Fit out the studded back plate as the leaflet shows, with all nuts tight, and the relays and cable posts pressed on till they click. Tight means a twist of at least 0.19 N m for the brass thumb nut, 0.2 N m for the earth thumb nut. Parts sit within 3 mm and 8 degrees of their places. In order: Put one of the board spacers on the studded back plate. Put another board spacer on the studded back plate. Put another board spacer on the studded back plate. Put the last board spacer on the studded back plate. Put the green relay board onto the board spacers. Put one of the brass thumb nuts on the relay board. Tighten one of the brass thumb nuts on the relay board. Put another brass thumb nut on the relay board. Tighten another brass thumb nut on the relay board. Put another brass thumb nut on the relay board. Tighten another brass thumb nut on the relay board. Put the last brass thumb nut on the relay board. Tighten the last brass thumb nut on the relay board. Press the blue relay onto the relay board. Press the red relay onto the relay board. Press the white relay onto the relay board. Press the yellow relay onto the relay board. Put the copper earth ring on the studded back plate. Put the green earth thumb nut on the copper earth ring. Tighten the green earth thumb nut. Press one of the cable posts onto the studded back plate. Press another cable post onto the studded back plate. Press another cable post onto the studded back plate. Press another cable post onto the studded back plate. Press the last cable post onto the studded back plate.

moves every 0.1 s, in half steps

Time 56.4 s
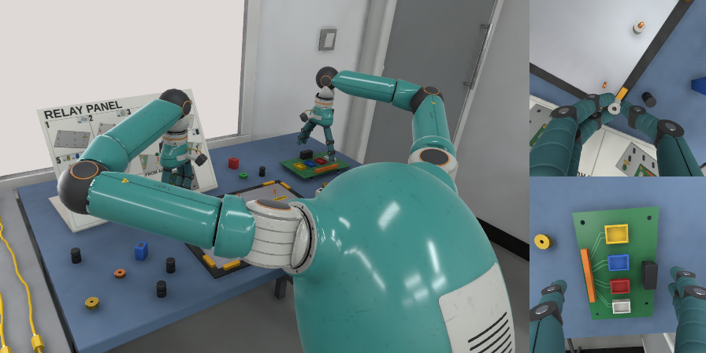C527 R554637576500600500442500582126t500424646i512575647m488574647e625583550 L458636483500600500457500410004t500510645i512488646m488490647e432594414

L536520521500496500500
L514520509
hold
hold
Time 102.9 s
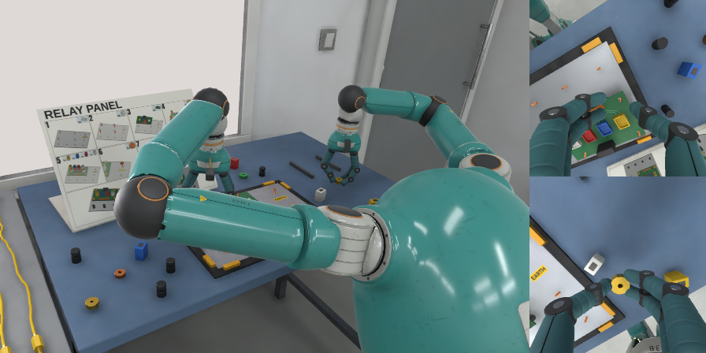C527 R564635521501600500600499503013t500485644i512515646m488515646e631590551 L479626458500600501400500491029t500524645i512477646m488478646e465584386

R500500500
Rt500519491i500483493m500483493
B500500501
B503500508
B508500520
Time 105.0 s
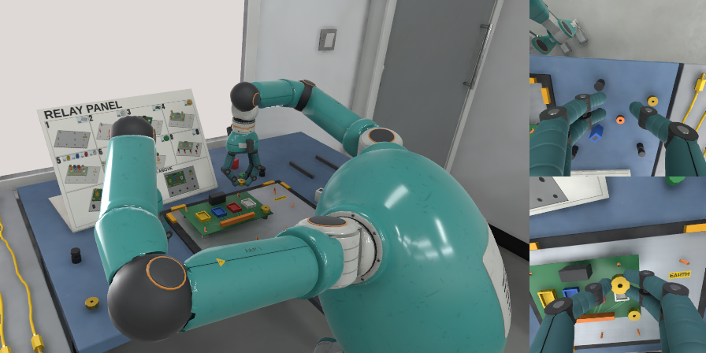C527 R495635507501600500584499554013t500485644i512515646m488515646e538590567 L454626410500600501419500442029t500524645i512477646m488478646e478584341

hold
R498508501
R497516502498500501500
R497520502
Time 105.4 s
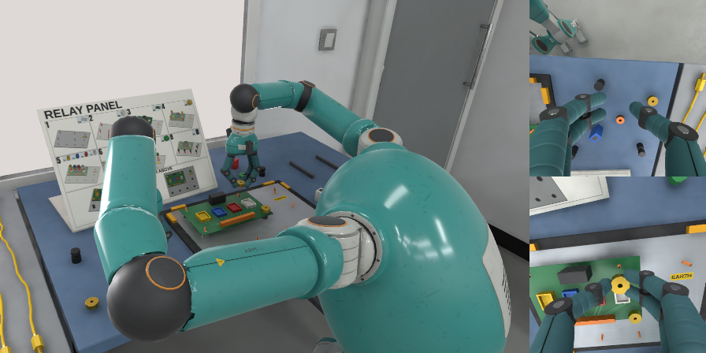C527 R495637507500600500584500554013t500485644i512515646m488515646e538591567 L453626410500600501419500442029t500524645i512477646m488478646e478584341

R498516501
R500510500
hold
hold
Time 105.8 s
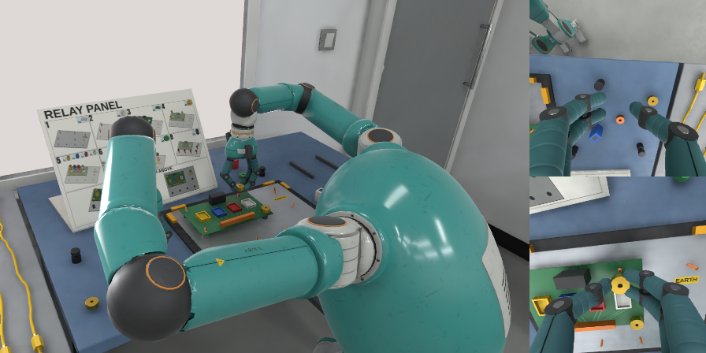C527 R494639507500600500584500554013t500485644i512515646m488515646e538592568 L453626410500600501419500442029t500524645i512477646m488478646e478584341

hold
R498500501
R496500505t500519492m500482492
R496500508
R497502510
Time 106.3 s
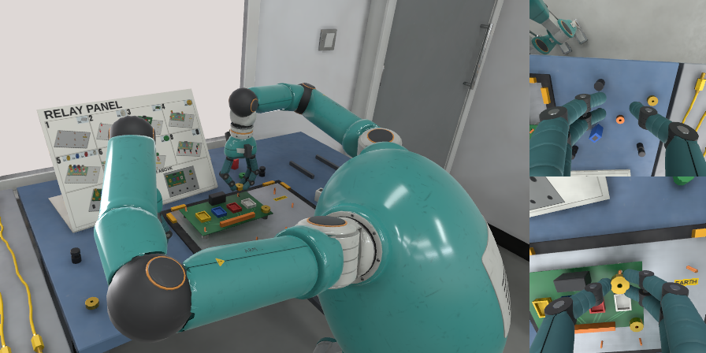C527 R494640508500600500584500554013t500485645i512515646m488515645e538592568 L453626410500600501419500442029t500524645i512477646m488478646e478584341

R498506507
R500508503
R500510500
R500510500
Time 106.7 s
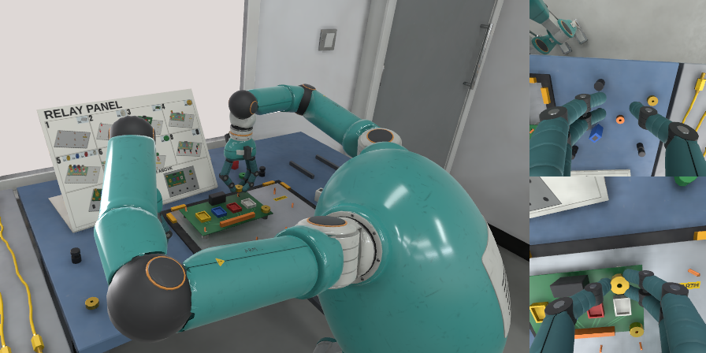C527 R494641509500600499584500554013t500484645i512515646m488515645e539593568 L453626410500600501419500442029t500524645i512477646m488478646e478584341

R500510500
R500512500
R500512500
R500510500
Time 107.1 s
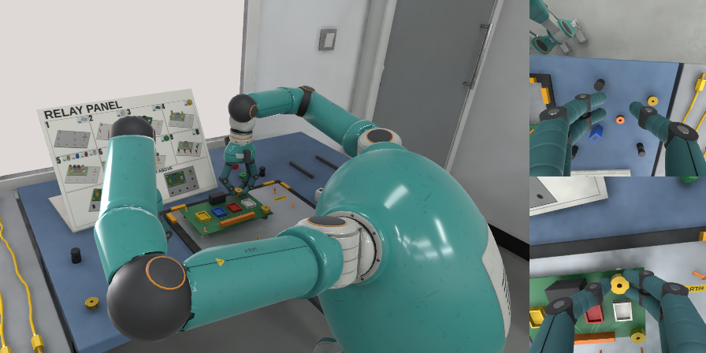C527 R494644509500600499584500554013t500484645i512515646m488515645e539595569 L453626410500600501419500442029t500524645i512477646m488478646e478584341

R500508500
hold
hold
R500500500500546500500
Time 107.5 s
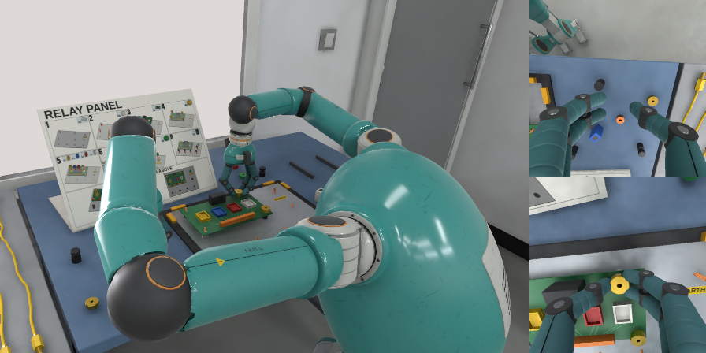C527 R494645509500600500587500550013t500484645i512515646m488515645e539595569 L453626410500600501419500442029t500524645i512477646m488478646e478584341

R498500501500592500500e503488500
R498500501500608500500
R501500502500610500500
R501500502500608500500
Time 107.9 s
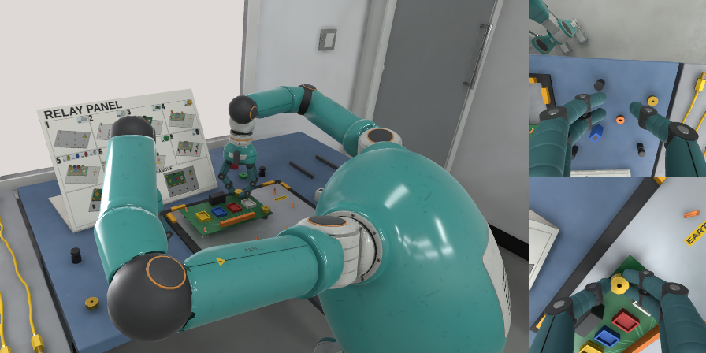C527 R494645509500600500596500472013t500484645i512515646m488515645e539593569 L453626410500600501419500442029t500524645i512477646m488478646e478584341

R501500502500608500500e502488499
R500500500500610500500
R502500499500610500500
R502500499497610500500e507484500
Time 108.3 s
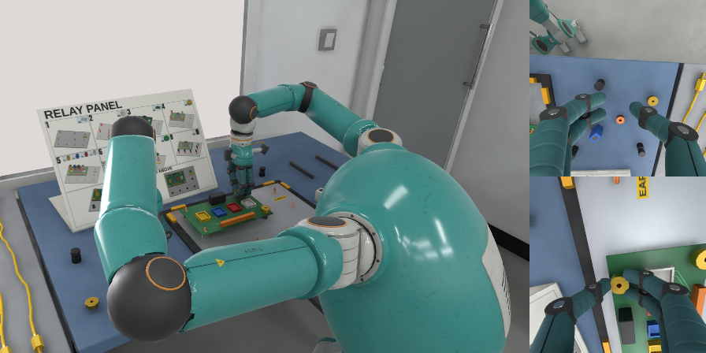C527 R494645510500600500544500410013t500484645i512514646m488514645e540591569 L453626410500600500419500442029t500524645i512477646m488478646e478584341

R502500499497608500500
R502500499500608500500t500521490m500484494
R502500499500610500500
R502500499500610500500
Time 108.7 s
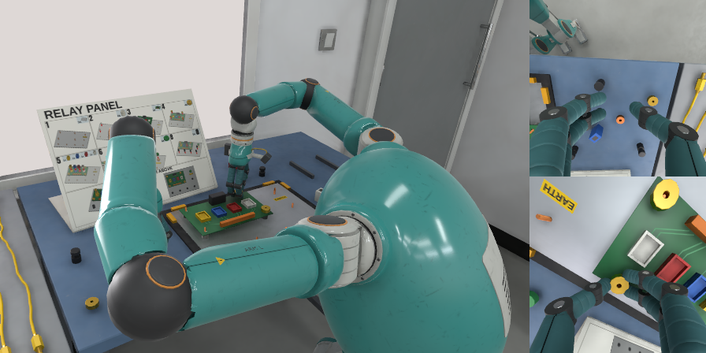C527 R494645510500600500473500404013t500484645i512514646m488514645e541589569 L453627410500600500419500442029t500524645i512477646m488478646e478584341

R500500497499610498500e500488497
R500500497499610498500
R500500497500608500500
R500500497500608500500e503484498
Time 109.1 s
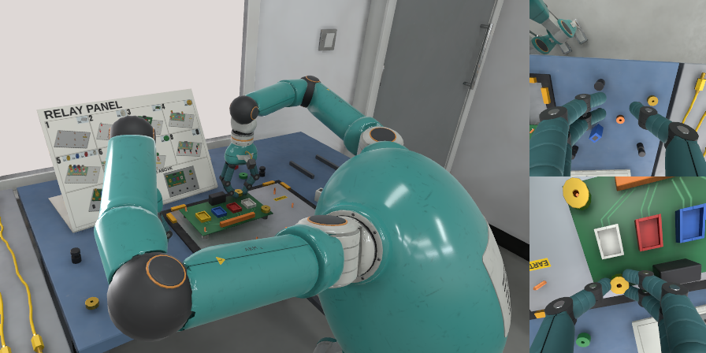C527 R495645509500600500411500455013t500484645i512514646m488514646e541587569 L453626410500600500419500442029t500524645i512477646m488478646e478584341

R500500497500604500500
R500498497500578500500
R499500498500552500500
R499500498498540501500
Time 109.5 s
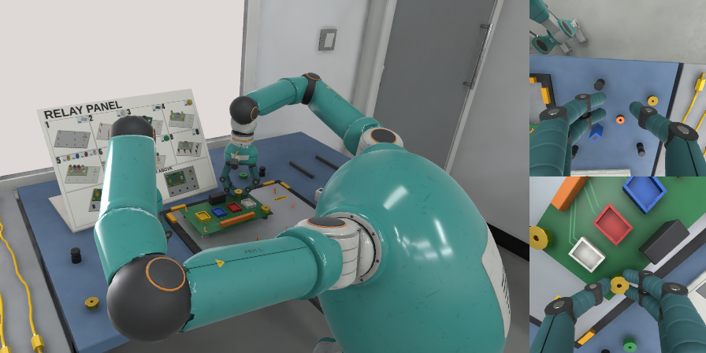C527 R495645509500600500401500517013t500484645i512514646m488514646e541584568 L453626410500600500419500442029t500524645i512477646m488478646e478585341

R499500498498536501500
R499500498500534500500
R499500498500536500500
R499500498500536500500
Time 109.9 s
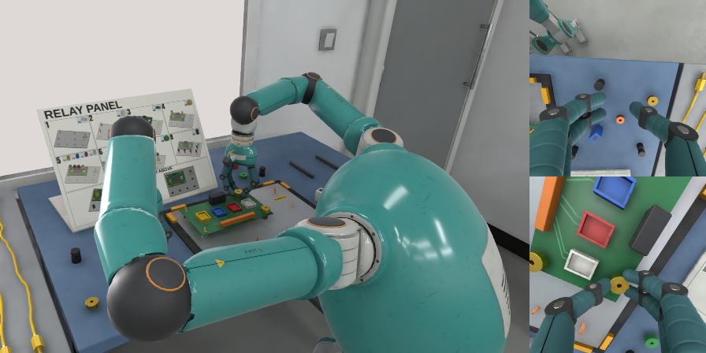C527 R494645509500600500410500543013t500484645i512514646m488514646e541584568 L453626410500600500419500442029t500524645i512477646m488478646e478585341

R499500498500536500500
R499500498499536498500
R499500498499536498500
R499500498500536500500e499488496
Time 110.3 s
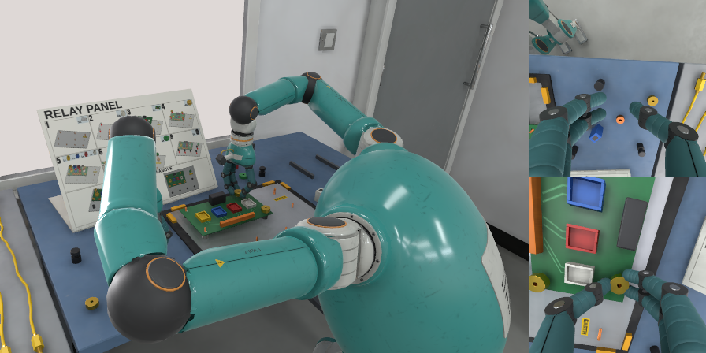C527 R494645509500600500425500566013t500484645i512514646m488514646e541584568 L453626410500600500419500442029t500524645i512477646m488478646e478585341

R499500498500536500500
R499500498500534500500
R499500498500536500500
R499498498500536500500
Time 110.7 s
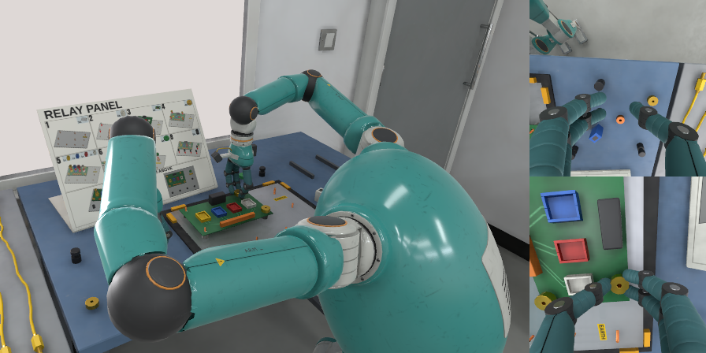C527 R494645509500600500446500584013t500484645i512514646m488515646e541582567 L453627410500600500419500442029t500524645i512477646m488478646e478584341

R499498498500536500500
R499500498500536500500
R500500500500492500500
hold
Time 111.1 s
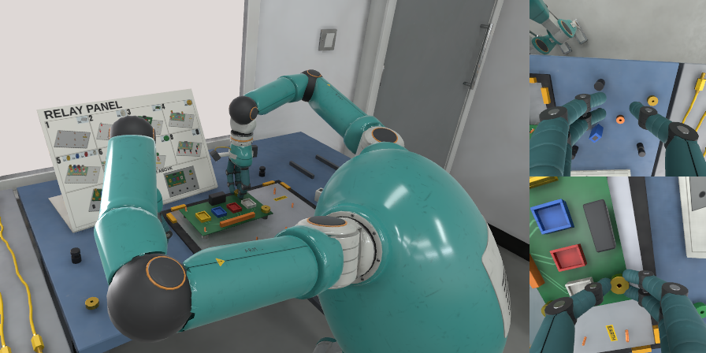C527 R494645509500600500456500590013t500484645i512514646m488514646e541582567 L453626410500600500419500442029t500524645i512477646m488478646e478584341

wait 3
R500498500t500515493i500489496m500488495
Rt500504498i500497499m500496499
R500496500t500499500i500501500m500501500
Rt500498500i500502500m500502500
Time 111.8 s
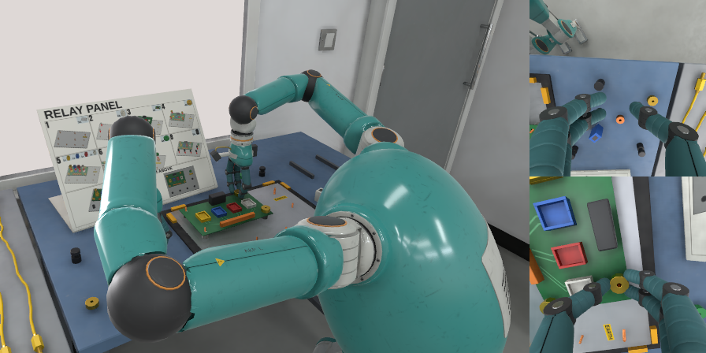C527 R494645509500600500452500588016t500482645i512516646m488516646e541582567 L453626410500600500419500442029t500524645i512477646m488478646e478584341

R500496500t500497500i500503500m500503500
Rm500503500
Rt500498500
hold
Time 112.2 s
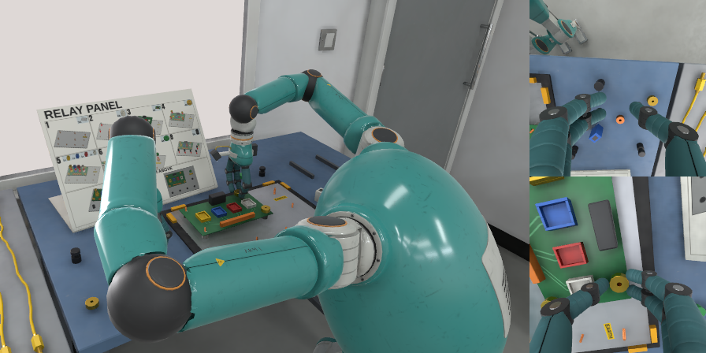C527 R494644509500600500452500588022t500480645i512519646m488519646e541582567 L453626410500600501419500442029t500524645i512477646m488478646e478584341

R500500500500492500500
R500500500500456500500t500499500i500501500m500501500
R500500500500418500500i500502500e497506500
R501500502500402500500t500499500m500501500
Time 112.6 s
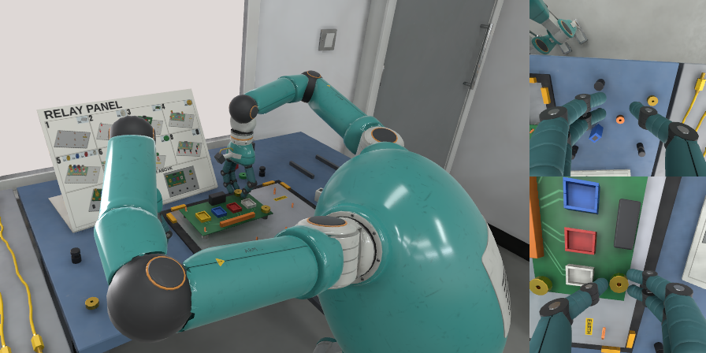C527 R494644509500600500427500568023t500479645i512519646m488520646e541583568 L453626410500600501419500442029t500524645i512477646m488478646e478584341

R501498502500398500500t500499500m500501500
R501500502500396500500e500510503
R500498500500396500500
R501498502500396500500
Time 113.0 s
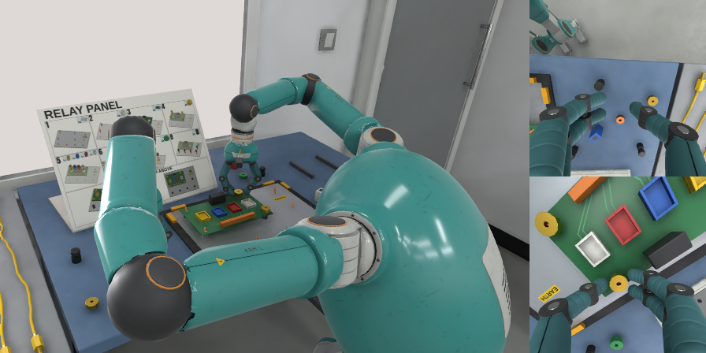C527 R495644509500600500401500487025t500478645i512520646m488520646e541585568 L453626410500600501419500442029t500524645i512477646m488478646e478584341

R500500503500398500500e498510501
R498500501500398500500
R498500501500396500500
R498500501500396500500e497508500
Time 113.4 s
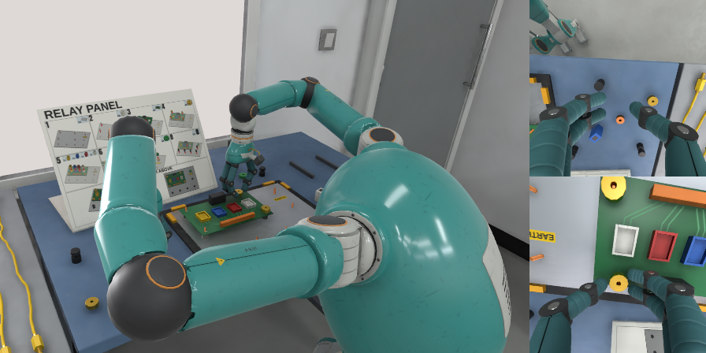C527 R494644509500600500440500420025t500478645i512520646m488521646e541588569 L453627410500600501419500442029t500524645i512477646m488478646e478584341

R498498501500404500500
R500498500500442500500
R500500500500480500500
hold
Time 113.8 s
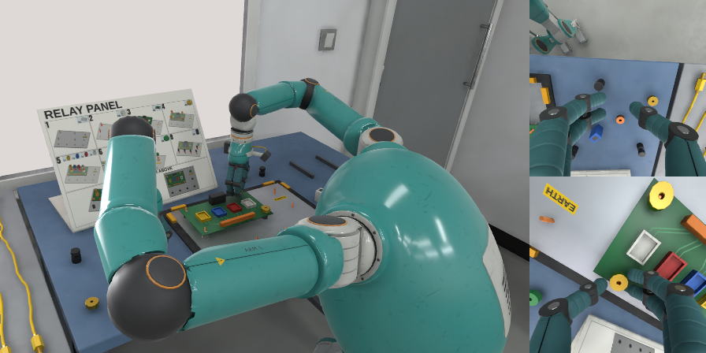C527 R494643510500600500472500404025t500478645i512520646m488521646e540589569 L453627410500600500419500442029t500524645i512477646m488478646e478584341

hold
R500500500500456500500
R500502500500410500500e496508498
R498502501500396500500
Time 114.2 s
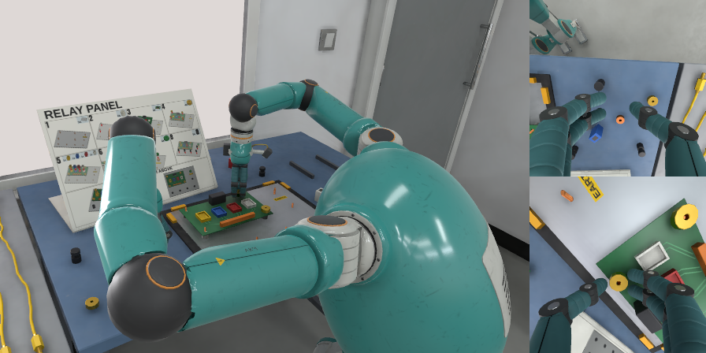C527 R494643509500600500505500400025t500478645i512520646m488521646e540590569 L453627410500600500419500442029t500524645i512477646m488478646e478584341

R497502500500394500500
R499500498500394500500e496504501
R499500498500392500500
R499502498500392500500
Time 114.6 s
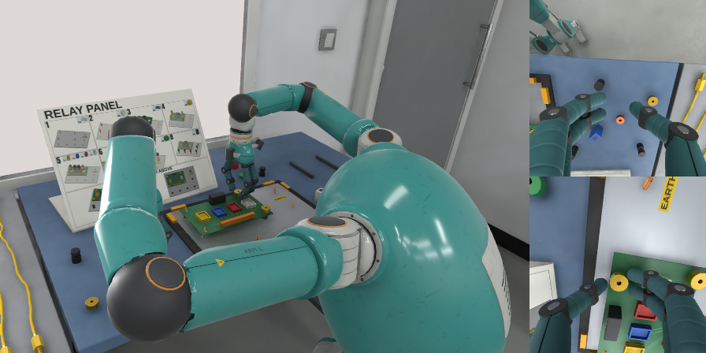C527 R494644509501600500582500443025t500478645i512520646m488521646e539592569 L453626410500600500419500442029t500524645i512477646m488478646e478584341

R499502498500394500500
R500502500500394500500e496508498
R502500499500394500500t500504500i500497500m500496500
R500500497500394500500i500496500
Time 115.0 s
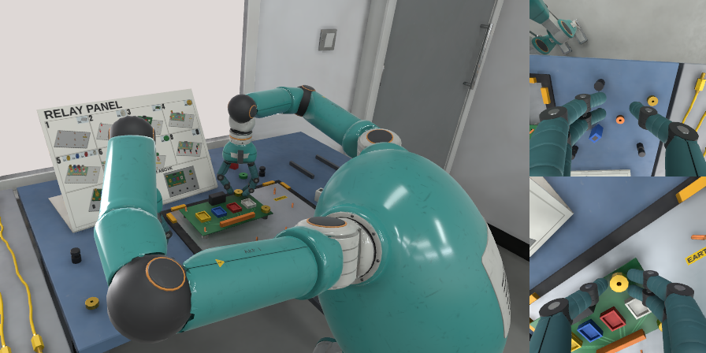C527 R494644509501600500598499520022t500480645i512519646m488519646e539594569 L453626410500600500419500442029t500524645i512477646m488478646e478584341

R500502497500402500500t500504500m500496500e497508500
R500504500500440500500t500505500i500496500m500496500
R500504500i500501500m500496500
R500502500500496500500t500501500i500499500m500499500
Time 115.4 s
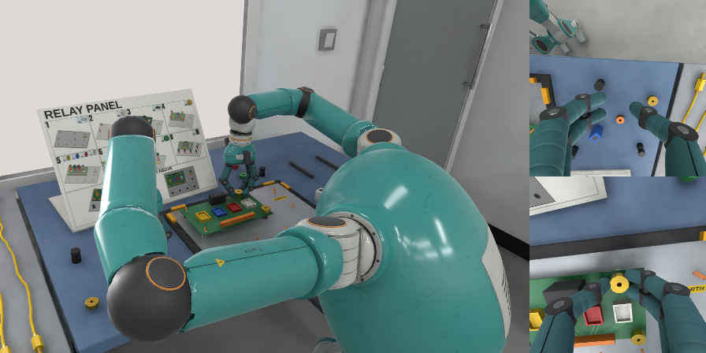C527 R494644509500600500584499554017t500483646i512518646m488516647e538596568 L453626410500600501419500442029t500524645i512477646m488478646e478584341

R500502500t500509497i500493498m500493498
Rt500517492i500486495m500487495
Rt500523488i500482493m500482492
R500500500500508500500
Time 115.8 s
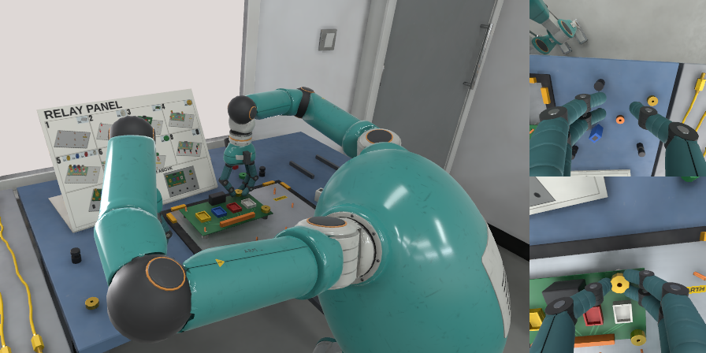C527 R494645509501600500584499554013t500485645i512515646m488515646e538596568 L453627410500600501419500442029t500524645i512477646m488478646e478584341

R500500500500546500500t500523488i500482493m500482492
R501500502500588500500t500522489
R501500502500606500500e508484504
R501500502500608500500i500483493
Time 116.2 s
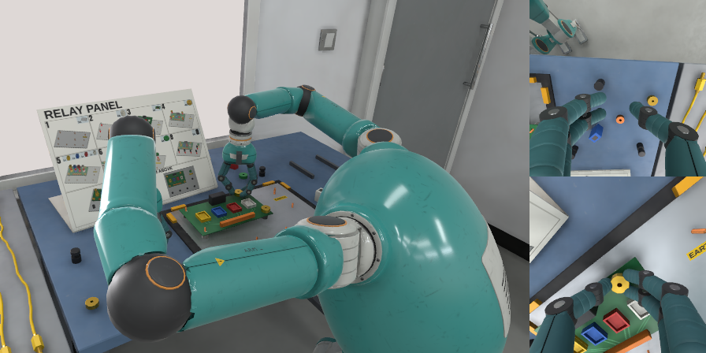C527 R494645509501600500600499492012t500485645i512515646m488514646e539594569 L453626410500600501419500442029t500524645i512477646m488478646e478584341

R501500502500610500500
R501500502500610500500
R503500500500608500500
R503500500501608502500e503486500
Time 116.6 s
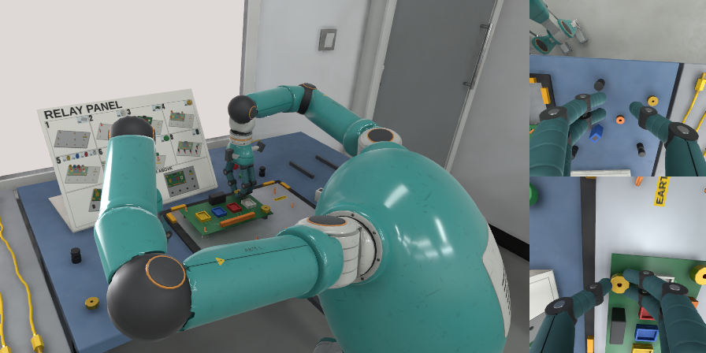C527 R494645510500600500561500421012t500485645i512515646m488514646e539593569 L453627410500600500419500442029t500524645i512477646m488478646e478584341

R503500500500610500500
R502500499500608500500
R502500499500608500500
R502500499500610500500e504484499
